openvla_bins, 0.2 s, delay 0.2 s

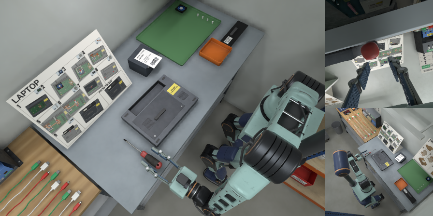R -44 196 819, -79 -51 33, -61 71 -36, 52. Base. Camera 884, 0 -45 -89

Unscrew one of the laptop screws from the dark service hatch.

129 134 141 128 128 128 97 128 128 128
